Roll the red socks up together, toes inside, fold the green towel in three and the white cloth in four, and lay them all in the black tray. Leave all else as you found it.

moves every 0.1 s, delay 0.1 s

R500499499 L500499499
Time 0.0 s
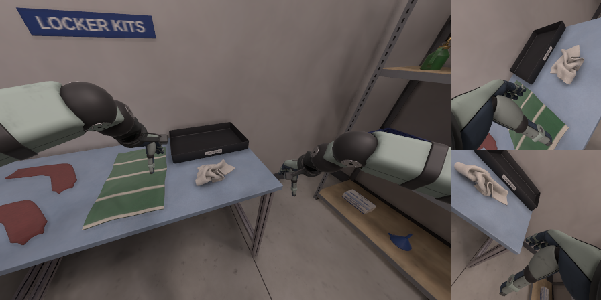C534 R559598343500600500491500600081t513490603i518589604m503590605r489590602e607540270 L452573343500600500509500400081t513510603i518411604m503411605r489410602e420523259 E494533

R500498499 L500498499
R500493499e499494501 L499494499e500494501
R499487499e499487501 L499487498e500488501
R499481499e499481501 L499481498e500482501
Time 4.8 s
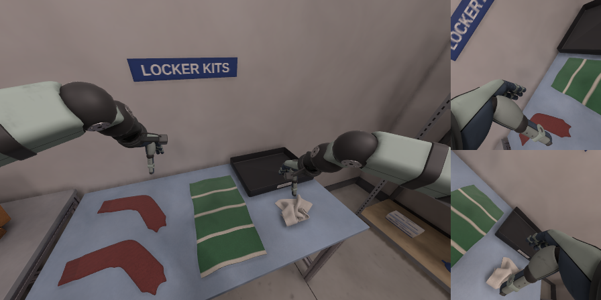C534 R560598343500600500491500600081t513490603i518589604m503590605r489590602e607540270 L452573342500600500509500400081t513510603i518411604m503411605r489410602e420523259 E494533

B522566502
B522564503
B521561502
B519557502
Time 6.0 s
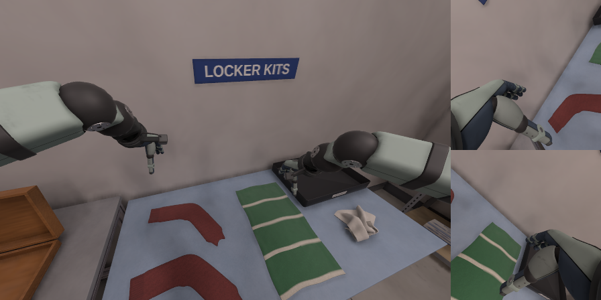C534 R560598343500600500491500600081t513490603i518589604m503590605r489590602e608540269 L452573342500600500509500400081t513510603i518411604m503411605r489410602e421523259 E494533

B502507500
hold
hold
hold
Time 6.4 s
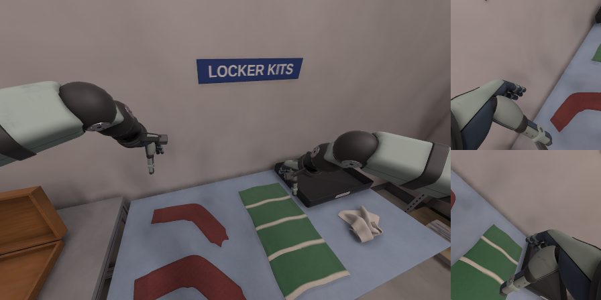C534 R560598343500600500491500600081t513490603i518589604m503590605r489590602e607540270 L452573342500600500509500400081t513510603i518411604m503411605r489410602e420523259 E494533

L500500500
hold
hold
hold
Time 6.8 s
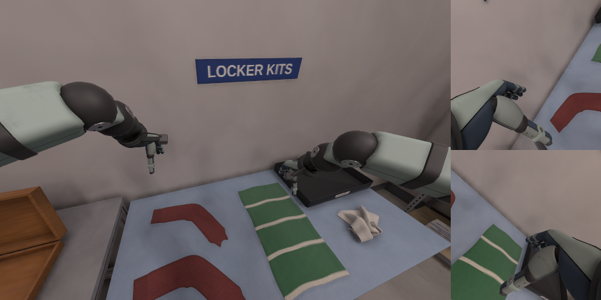C534 R560598343500600500491500600081t513490603i518589604m503590605r489590602e607540270 L452573343500600500509500400081t513510603i518411604m503411605r489410602e420523259 E494533

hold
hold
hold
E501502
E506518
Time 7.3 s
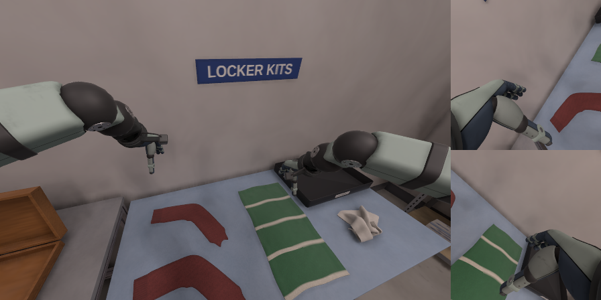C534 R560598343500600500491500600081t513490603i518589604m503590605r489590602e607540270 L452573343499600500509500400081t513510603i518411604m503411605r489410602e420523259 E494533

E515543
E522563
E523564
E516545
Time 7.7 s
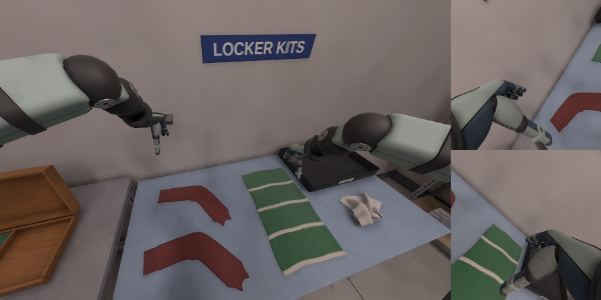C544 R567594341500600500497500600081t513490603i518589604m503590605r489590602e609536264 L459569347499600500503500400081t513510603i518411604m503411605r489410602e422519266 E498543

hold
hold
hold
hold
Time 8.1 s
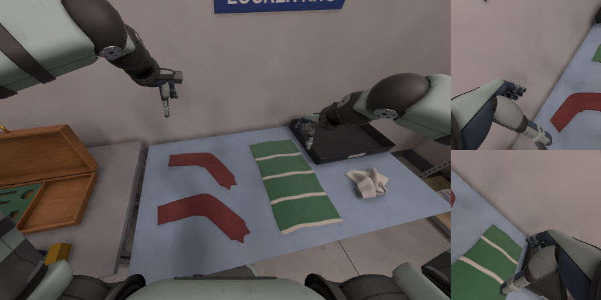C550 R572591339500600500502500600081t513490603i518589604m503590605r489590602e611533261 L464567350499600500498500400081t513510603i518411604m503411605r489410602e424517271 E500550

hold
hold
R493506498500498500500t500502501i500498501m500498500r500498500 L497509500501504500500t500498501i500502501m500502500r500502500
R486513497500496500500t500505501i500495501m500494500r500495500 L493520503501510501500t500495501i500505501m500506500r500506500
R476523497501493500500t500508501i500491501m500491500r500491500 L487534507502517501500t500492501i500508501m500509500r500509500
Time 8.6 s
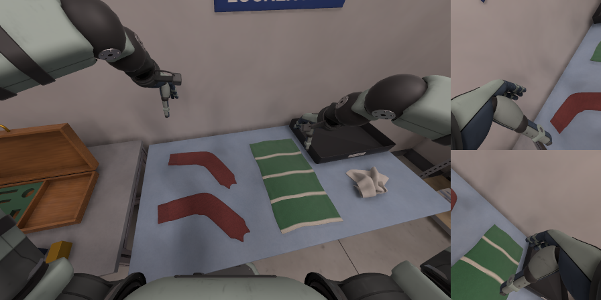C550 R569594339500600500499500600081t513492604i518587605m503588605r490588602e610534263 L463570351499600501492501400081t513508604i518413605m503413605r490412602e420519272 E500550

R467531497501490500500t500510500i500490500m500489500r500490500 L483545509503522502500t500490500i500510500m500511500r500510500
R464535497501489500500t500511500i500490500m500489500r500489500 L482550510503524502500t500489500i500510500m500511500r500511500
R463536496501488500500t500506500i500497500m500497500r500494500 L482552510503525502500t500496500i500501500m500501500r500506500
R464536495501488501500t500512501i500493501m500496500r500494500 L482551510503525502500t500487501i500507501m500504500r500506500
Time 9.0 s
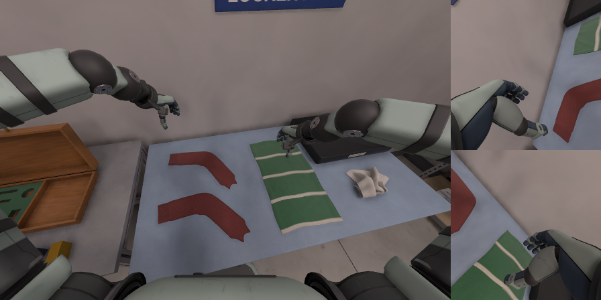C550 R555609338500600501484499599060t513503604i518575605m503576605r490576602e607536271 L457591356497600505459503409061t513497604i518424605m503424605r490425602e408530275 E500550

R465536494500488501500t500501500i500499500m500499500r500499500 L483551509503526502500t500498500i500501500m500501500r500501500
R465536495500489501500t500503500i500496500m500495500r500497500 L483551509503526502500t500497500i500503500m500505500r500503500e484535513
R465536496501489501500i500501500m500499500r500498500 L482552510504526502500i500502499m500504500
R464536496501488501500t501519498i500491500m500494500e480522530 L481552511504526502500t500493500i500503500m500502500
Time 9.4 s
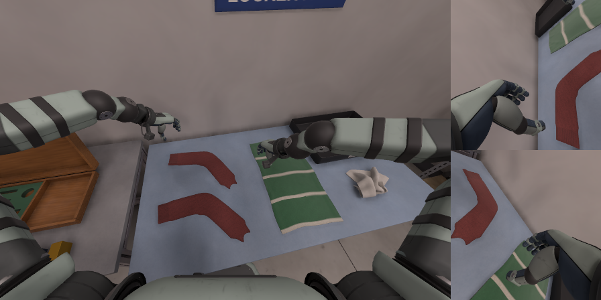C550 R540624337499600501467499594053t513507605i518572606m503573605r490573602e600541282 L449613361497599510428505431054t513493605i518427606m503427605r490427602e402544280 E500550

R464536496501488500500t500500499i500500499m500499500e480524529 L482552510504526502500t501475496i500513499m500507499
R465536496501489500500t500505500i500497500m500497500e479524527 L483551510503526503500t500501500i500501500m500501500
R465537495501489501500t499491501i500503500m500501500e475525526 L483551510503526503500t500507500
R466536496501489501500t500494500e475526523 L484549510504526503500
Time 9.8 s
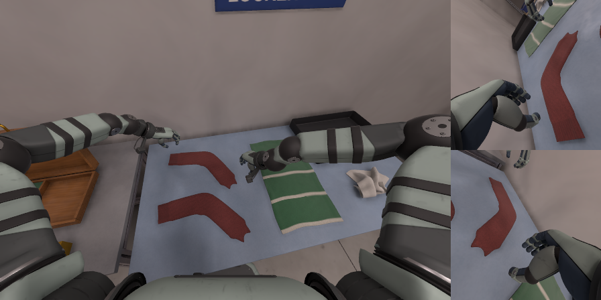C550 R525640335499600502452498587045t513513605i518570606m503571605r490572602e591551294 L442635366499599515407505463043t513486605i518431605m503430605r490428602e405557289 E500550

R468534496501489501500t500495500 L484548509504525502500
R474526496501491501500 L488537507503519502500
R483517497501494501500 L492524504502513502500
R492508497 L497511501501507501500
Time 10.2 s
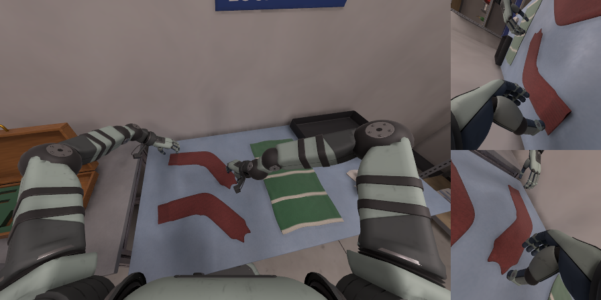C551 R513652334498600503441497580051t513508604i518571606m503571605r490572602e583559300 L437651369502598519400504491051t513492605i518429605m503429605r490428602e412571296 E500550

R498502498500499500500
hold
R501499499
hold
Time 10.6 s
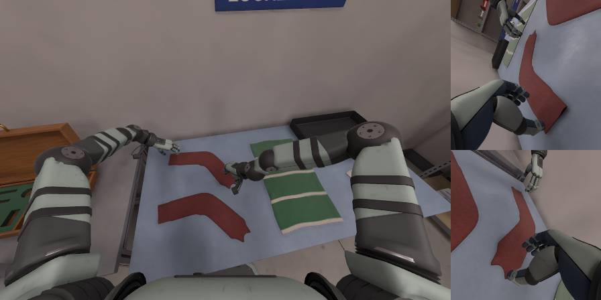C550 R513652334498600503440497580051t513508604i518571606m503571605r490572602e582560301 L436652370502598519400504493051t513493605i518429605m503429605r490428602e413573297 E500550

hold
L501498498
R502499498 L502498497
hold
hold
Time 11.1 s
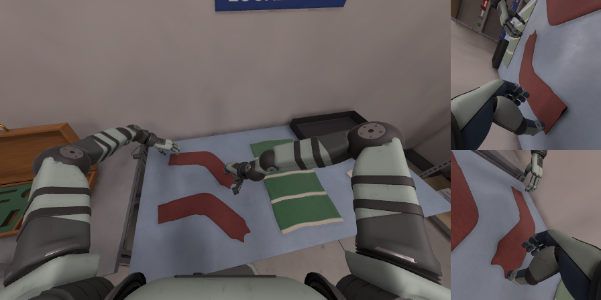C550 R513652334498600503440497580051t513508604i518571606m503571605r490572602e583560300 L437652370502598519400504493051t513493605i518429605m503429605r490428602e413573297 E500550

hold
R495509506 L505509502
R490520512501500501500 L510519505
R489526513 L512525506500500499500
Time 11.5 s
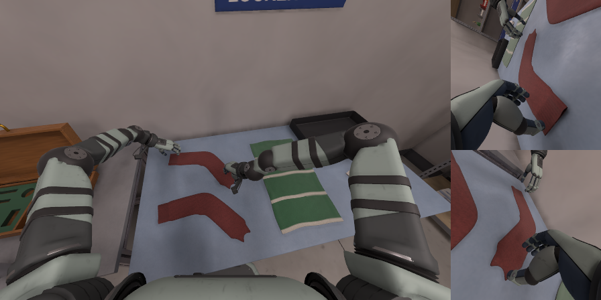C550 R511656337498600503440496580051t513508604i518571606m503571605r490572602e580563302 L438656371502598519400504493051t513493605i518429605m503429605r490428602e415577299 E500550

R491525511 L510523506
R495518506 L506518502
R499511501 L503510499
R501505498 L501504497
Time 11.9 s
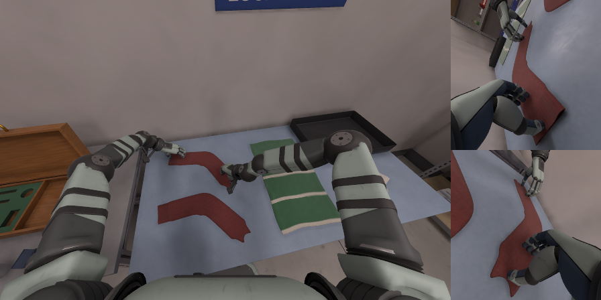C551 R508664340497600503440496580051t513508604i518571606m503571605r490572602e576569304 L441664373503598519400505493051t513493605i518429605m503429605r490428602e420585300 E500550

hold
R501501499
hold
Rt500502500m500498500r500498500 Lt501498500i500502500m500502500r500502500
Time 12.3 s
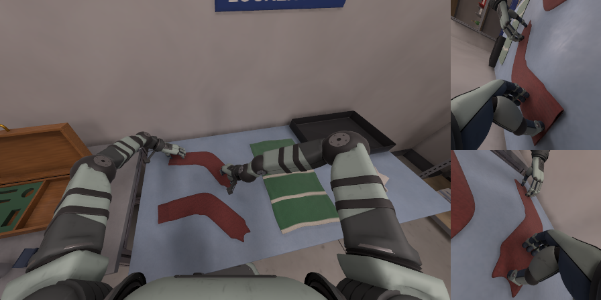C550 R508665340497600503440496580050t512508604i518571606m503571605r490572602e575570304 L441665373503598520400504493051t512493604i518429605m503429605r490428602e420586301 E500550

Rt500505500i500496500m500495500r500495500 Lt501495500i500505500m500505500r500505500
R501502499
Rt500505500m500495500r500495500 Lt501495500i500505500m500505500r500505500
Rt500505500i500495500m500495500r500495500 L501502498t501495500i500505500m500505500r500505500
